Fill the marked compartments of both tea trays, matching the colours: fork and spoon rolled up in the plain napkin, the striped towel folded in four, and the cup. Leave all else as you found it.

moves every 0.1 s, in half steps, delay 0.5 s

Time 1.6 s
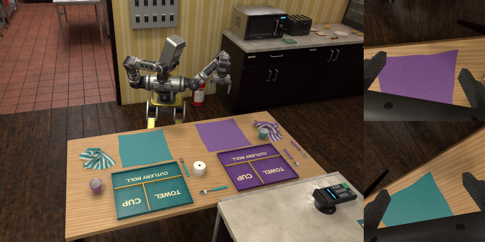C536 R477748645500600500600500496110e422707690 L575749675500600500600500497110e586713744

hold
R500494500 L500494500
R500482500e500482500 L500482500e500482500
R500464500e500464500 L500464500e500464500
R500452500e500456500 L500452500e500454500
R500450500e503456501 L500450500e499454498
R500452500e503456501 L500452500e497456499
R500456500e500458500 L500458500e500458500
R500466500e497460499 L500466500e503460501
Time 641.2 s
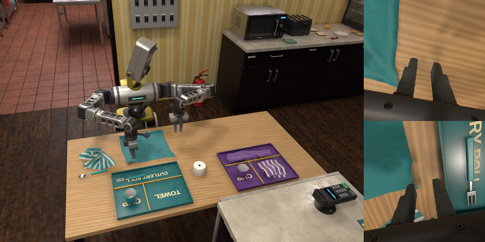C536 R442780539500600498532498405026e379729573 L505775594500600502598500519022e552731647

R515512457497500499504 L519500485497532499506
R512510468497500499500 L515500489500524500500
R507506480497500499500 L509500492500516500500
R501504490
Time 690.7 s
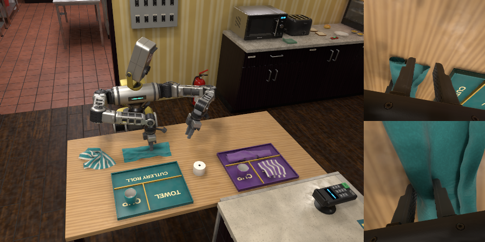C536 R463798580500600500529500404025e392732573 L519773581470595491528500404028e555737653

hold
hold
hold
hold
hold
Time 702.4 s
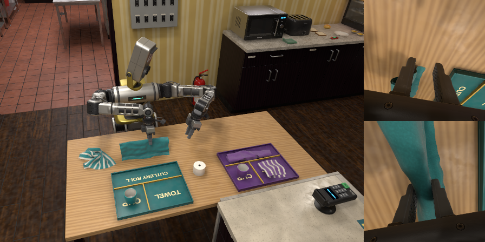C536 R462780572504599487528487405023e388722576 L519773581470595491528500404028e555737653

R498472480494500497500 L507492508495498498500
R500468475492500498500 L508490509494498497500
R502468471492500498500 L509488511492498498500
R501476461489500497500 L511488512492496498500
R502484451486500496500 L511488512492496498500
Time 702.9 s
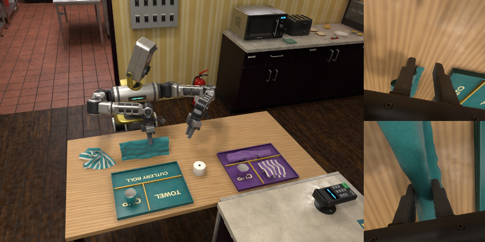C536 R462778570505599485528484405023e388721576 L519772581471595489530498404028e556737655

R503490443486500496500 L514486513489496497500
R502494439486500496500 L515486515489498497500
R503496441486500496500 L514486513489498497500
R504496445486500496500 L513488511492496498500
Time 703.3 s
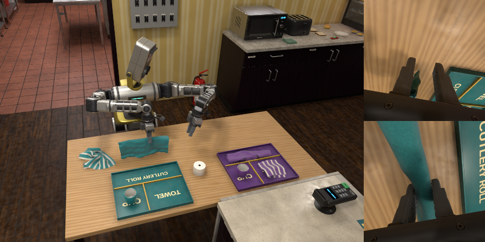C536 R463772563507597479528477407023e387718577 L521770584473595483531492405028e557737659

R503496460489500497500 L511490508495496498500
R502498476 L507494505495498498500
R500498488497500499497 L502498503497500499500
R500500496498500501496
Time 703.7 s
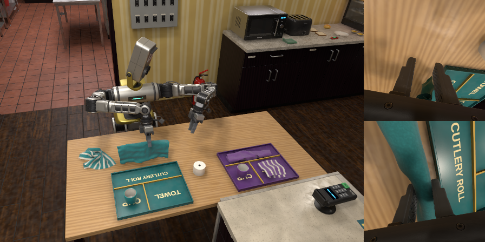C536 R463770551510595469527467409023e386719577 L524767587476594475533483407028e558738666

R500500500498500501508 L500500500
R500500500500500500500
hold
hold
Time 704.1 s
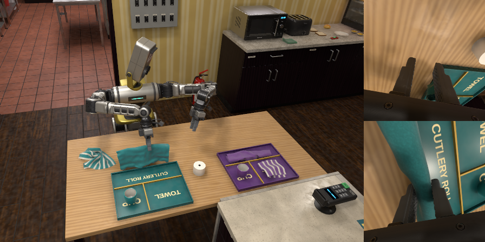C536 R464769545511593464527463411022e387720577 L526765588477593471535480408028e559738669

hold
hold
hold
hold
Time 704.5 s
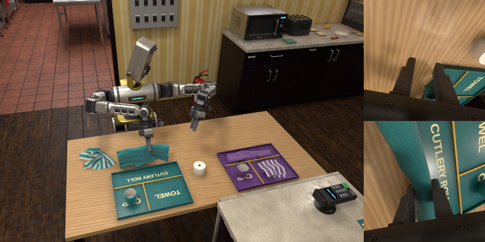C536 R464769544511593464527462411022e387720577 L526765588477593471535480408028e559738669

hold
hold
hold
hold
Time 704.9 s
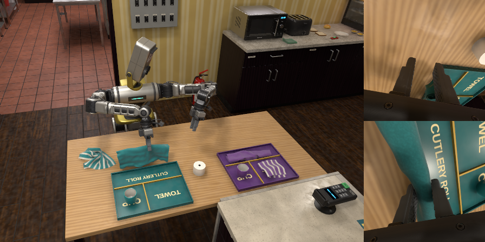C536 R464770544511593464527462411022e387720577 L526765588477593471535480408028e559738669

hold
hold
hold
hold
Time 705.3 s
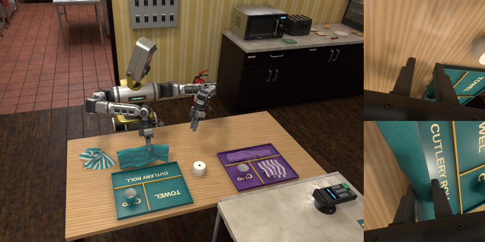C536 R464770544511593464527462411022e387720577 L526765588477593471535480408028e559738669

hold
hold
hold
hold
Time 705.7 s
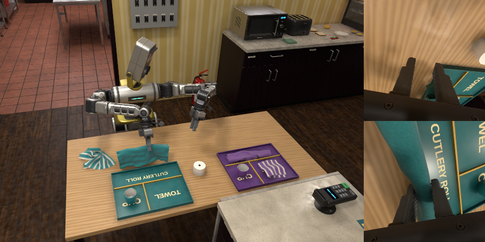C536 R464770544511593464527462411022e387720577 L526765588477593471535480408028e559738669

hold
hold
hold
hold
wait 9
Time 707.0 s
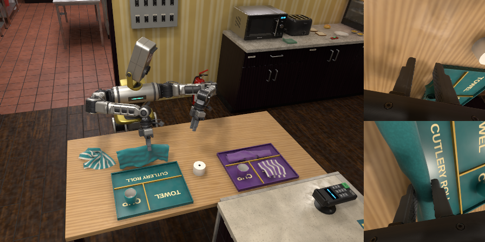C536 R464770544511593464527462411022e387720577 L526765588477593471535480408028e559738669

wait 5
R502500495497500499500
R503502485
R505508472492500498500
R509510463489500497500
R511512457488500495500
R511514455486502496500
R510522460487500498500
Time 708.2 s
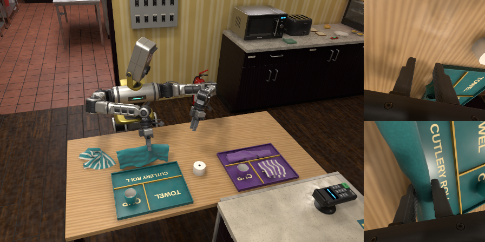C536 R464770543511592463527461412022e387720576 L526765588477593471535480408028e559738669

R508526466489500497500
R508528470491500496500
R508530473492500498500
R507530475492500498500
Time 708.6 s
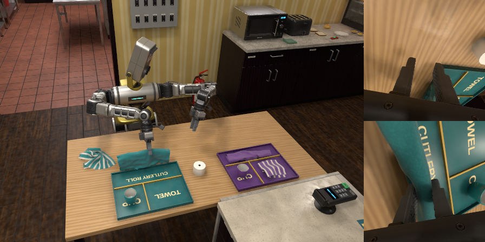C536 R466773534513588455525453415022e389723576 L526765588477593471535480408028e559738669

R505532476492500498500
R504530479492500498500
R504528482494500497500
R504526486495500498500
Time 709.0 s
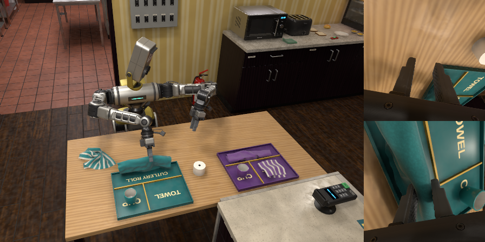C536 R468778528515585450524447419022e390726575 L526765588477593471535480408028e559738669

R502524492
R500522500497500499500
R497518506
R495514512
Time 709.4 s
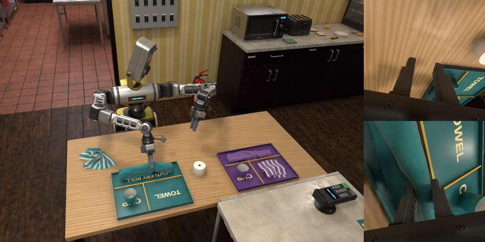C536 R469785522517581444523442422022e392730574 L526765588477593471535480408028e559738669

R494512515e494492501
R496508514e497490502
R498504508e496498500
hold
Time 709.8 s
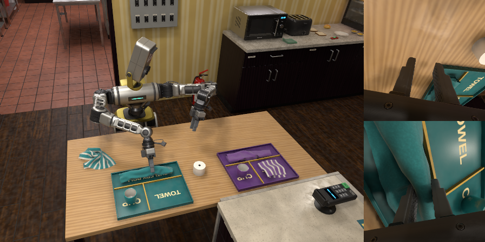C536 R469790522517580443523440423022e392733573 L526765588477593471535480408028e559738669

hold
hold
hold
hold
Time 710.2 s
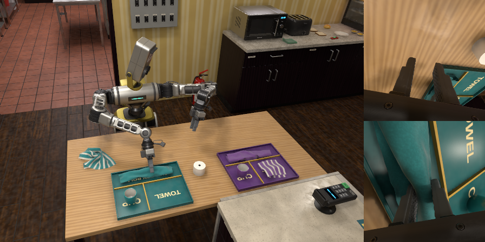C536 R468792524517580442523440423022e391732573 L526765588477593471535480408028e559738669

hold
R501500502
hold
hold
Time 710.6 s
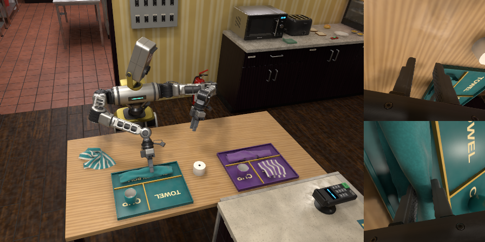C536 R468792525517580443523440423022e391732573 L526765588477593471535480408028e559738669

hold
hold
hold
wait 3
R500500500500500500497
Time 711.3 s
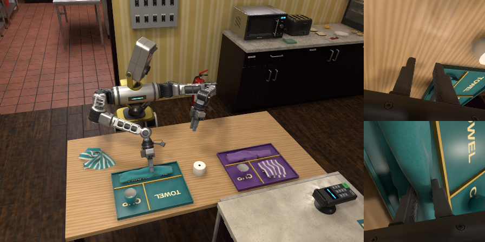C536 R468792525517580443523440423022e391732573 L526765588477593471535480408028e559738669

hold
R500500500500500500497
hold
hold
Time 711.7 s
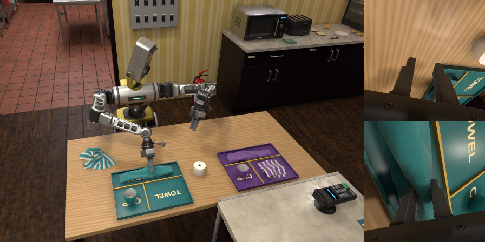C536 R468792525517580443523440423020e391732573 L526765588477593471535480408028e559738669

R500500500500500500521
hold
hold
hold
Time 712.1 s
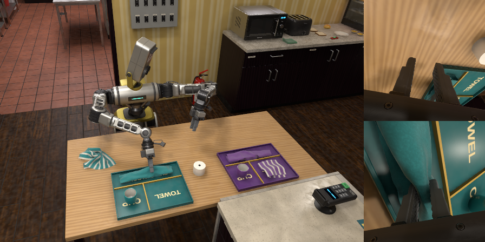C536 R468792525517580443523440423017e391732573 L526765588477593471535480408028e559738669

hold
hold
hold
hold
hold
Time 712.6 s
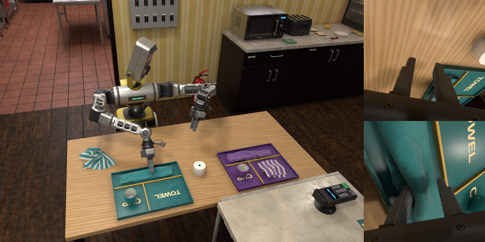C536 R468792525517580443523440423038e391732573 L526765588477593471535480408028e559738669

hold
hold
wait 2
R499496503
R497490506
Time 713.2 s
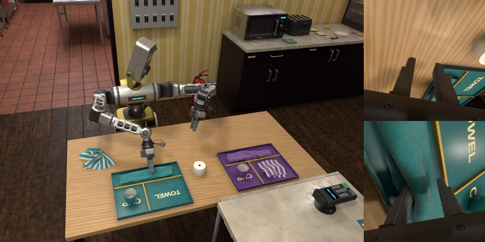C536 R468792525517580443523440423038e391732573 L526765588477593471535480408028e559738669

R496484509
R493478513503500501500
R488474511505500502500
R483468510511500503500
R472464507517500506500
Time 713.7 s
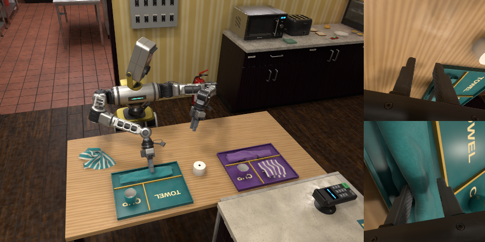C536 R468791526517580443523440423038e390731573 L526765588477593471535480408028e559738669

R463462503523500508500
R459460500525500507500
R462464501525500507500
R470472501519500505500
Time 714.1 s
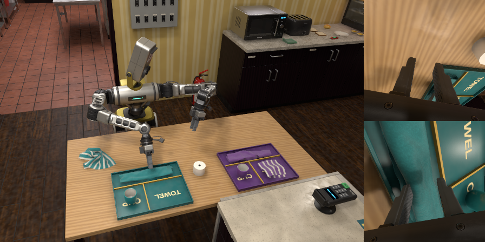C536 R465785528516584448524445420038e387728574 L526765588477593471535480408028e559738669

R482482501514500504500
R491492500
hold
hold
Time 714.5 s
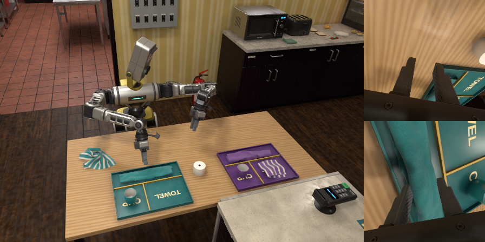C536 R457778528511592461526460412038e383725574 L526765588477593471535480408028e559738669

hold
hold
hold
hold
